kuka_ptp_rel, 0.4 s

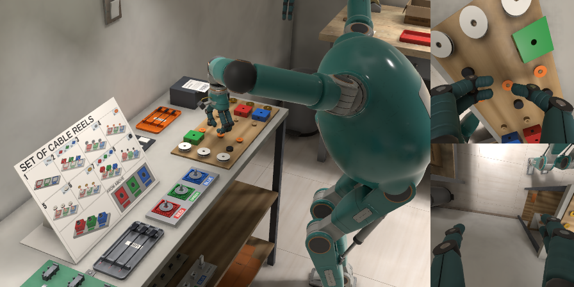R joints -61 99 115 97 110 -115 -75, 334 -508 274, 0 0 -100, 0 100 0, 126, tips 0 -75 146, 12 74 147, -12 74 147. L joints 131 65 -103 112 -76 70 28, 474 142 54, 0 0 -100, 75 -66 0, 27, tips 0 22 129, 12 -21 130, -12 -21 130. Torso joints 375. Base. Camera 58 1808 1058, 21 -82 -53, -97 -25 0

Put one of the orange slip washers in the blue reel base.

R: PTP_REL {A1 0.00, A2 -0.04, A3 -0.02, A4 -0.03, A5 0.00, A6 0.02, A7 -0.07}
L: PTP_REL {A1 -1.63, A2 -4.11, A3 -0.91, A4 -0.77, A5 -2.13, A6 -2.56, A7 3.25}
L: GRIP(26.6)
